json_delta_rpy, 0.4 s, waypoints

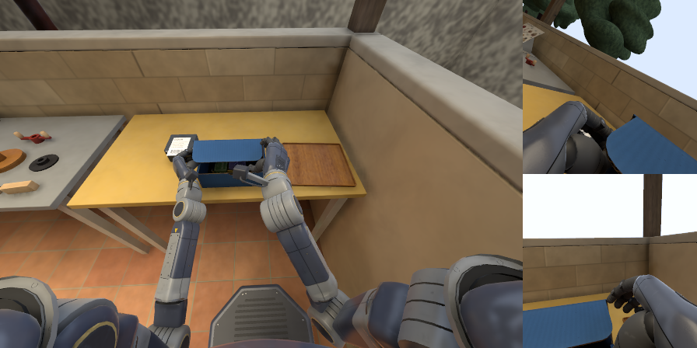R 491 -9 208, 68 42 -61, 73 -51 46, 67, tips 15 6 124, 21 88 125, 4 88 125, -13 88 122, -27 90 109. L 581 208 144, 91 -36 -19, -40 -87 -28, 0, tips 16 -41 124, 20 -58 127, 4 -54 124, -12 -47 121, -27 -51 109. Base. Head -2 50. Camera 108 -3 582, 64 -3 -77, -4 -100 0

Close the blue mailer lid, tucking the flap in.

{"right": {"position": {"x": 19.4, "y": 21.2, "z": 15.1}, "rotation": {"roll": -12.7, "pitch": 8.0, "yaw": 7.6}, "grip": 0.70, "thumb": {"thumb_x": 0.1, "thumb_y": -0.8, "thumb_z": -0.4}, "index": {"index_x": 0.0, "index_y": 0.2, "index_z": 0.0}, "middle": {"middle_x": 0.0, "middle_y": 0.2, "middle_z": 0.0}, "ring": {"ring_x": 0.0, "ring_y": 0.3, "ring_z": -0.4}, "little": {"little_x": 0.0, "little_y": 0.1, "little_z": 0.0}}, "left": {"position": {"x": 1.0, "y": -2.3, "z": -6.7}, "rotation": {"roll": 0.3, "pitch": 0.9, "yaw": -0.7}, "thumb": {"thumb_x": -2.4, "thumb_y": -14.2, "thumb_z": -5.2}, "index": {"index_x": -0.5, "index_y": 16.8, "index_z": -6.0}, "middle": {"middle_x": 0.5, "middle_y": 6.5, "middle_z": -3.3}, "ring": {"ring_x": 0.2, "ring_y": 0.4, "ring_z": -0.7}, "little": {"little_x": -0.1, "little_y": -0.1, "little_z": -0.6}}, "head": {"pan": -0.1, "tilt": 0.0}}
